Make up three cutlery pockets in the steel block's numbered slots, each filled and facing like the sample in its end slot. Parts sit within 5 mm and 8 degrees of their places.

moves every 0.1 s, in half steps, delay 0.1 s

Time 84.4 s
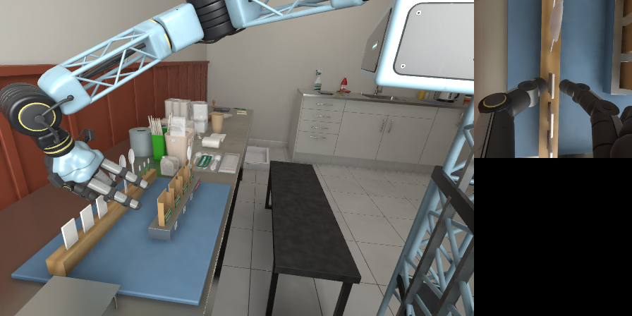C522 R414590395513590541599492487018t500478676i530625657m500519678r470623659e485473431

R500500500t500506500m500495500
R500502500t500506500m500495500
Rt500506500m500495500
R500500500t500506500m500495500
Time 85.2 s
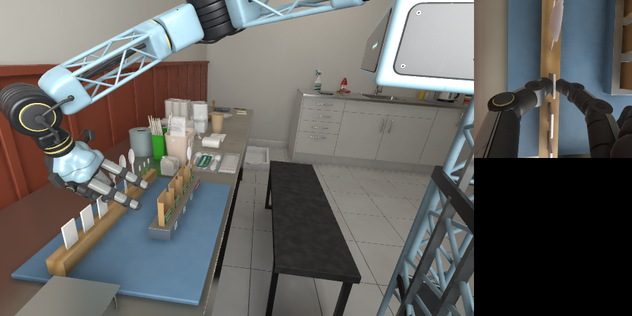C522 R414591395513591541599492487001t500488677i530625657m500512679r470622659e485473431

R500498500t500505498i500493506m500493497r500497502
R500482500i500494505m500494498r500498502
R500460500i500493506r500501500
R502442501i500493505e507468515
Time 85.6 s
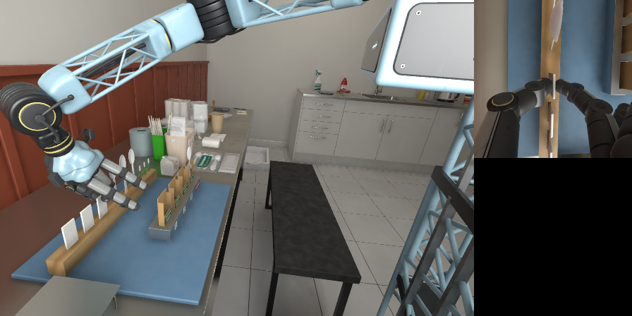C522 R414588395513590541599492487000t500488676i530617663m500512678r470615665e485470432

R505436503e509466516
R519434518501500498500i500498501r500498502e521462529
R539434534499502497500i500499501r500496503e535452544
R563440553501502496500e552450558
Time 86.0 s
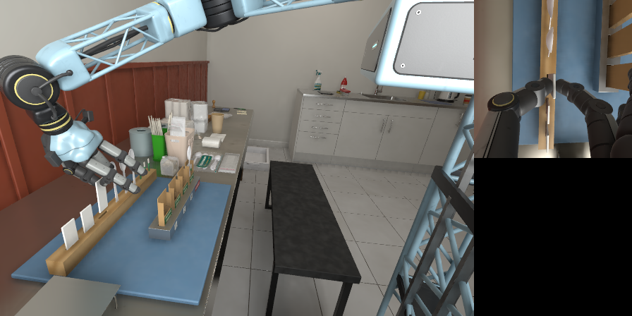C522 R416575397513590541599492487000t500489676i530612667m500512678r470616664e489462438

R578444566501502496500r500499500
R588454570499502494500r500499500
R590462574499502494500i500501499r500498501e580456564
R592468575499502494500e587466564
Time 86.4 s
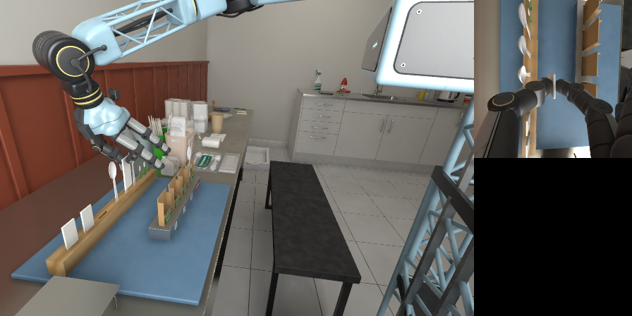C522 R432564411515590540599489486000t500489676i530611668m500512678r470613666e504451452

R593474576499502494500
R592478575499502494500t500504499i500499500r500499501
R589490571499502494500e583474545
R570500558501502496500e567486534
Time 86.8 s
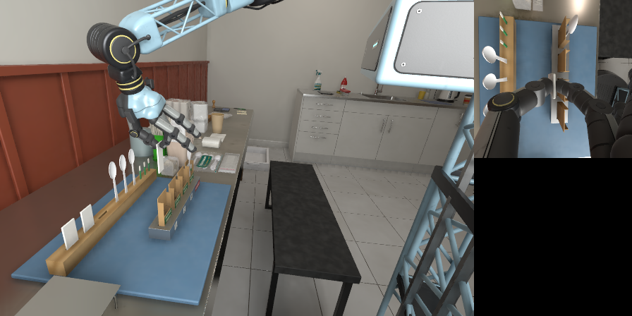C522 R451559426518590540598487486000t500489676i530611667m500512678r470611667e523444464

R548510540e546494522
R524510519e520502509
R508504506499500497500
hold
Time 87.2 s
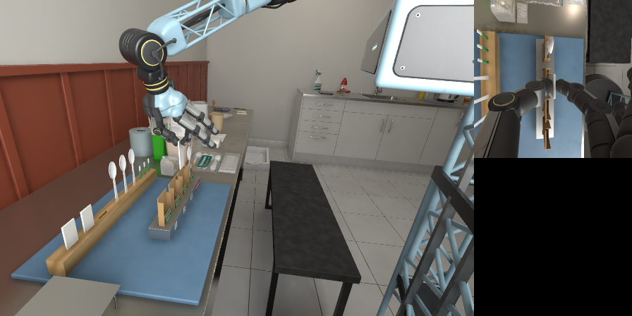C522 R460560434519590540598486485000t500489677i530610668m500512678r470611668e529444467

hold
R497514501501502498500
R494528501501504498500
R494538501
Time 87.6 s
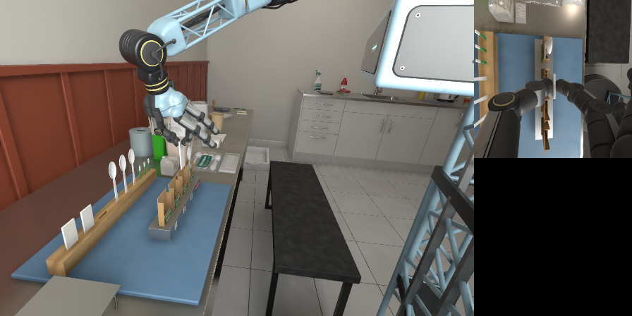C522 R460562434521589540597484484000t500489677i530610667m500512678r470611668e528446466

R497540501
R499540497
R501542496e496534499
R501544496
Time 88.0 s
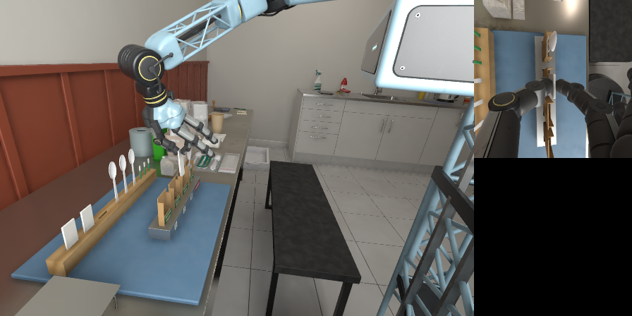C522 R459571434522589540597484483000t500489677i530610667m500512678r470611668e525452465

R501544498
R500540500
R503540499
R503526499
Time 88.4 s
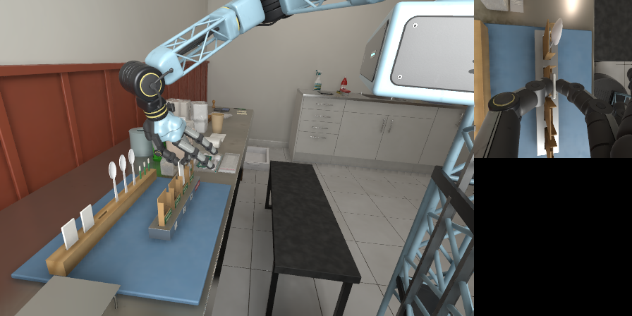C522 R459580434522589540597484483000t500489677i530610667m500512678r470611668e524458465

hold
hold
hold
R500498500t500503499m500495498
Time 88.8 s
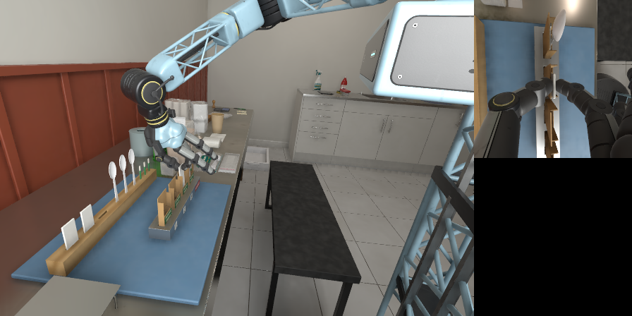C522 R460582434521589540597484484000t500489677i530610667m500512678r470611668e524458465

R500496500t500501500m500498500
Rt500499500m500501500
hold
Rt500499500m500501500
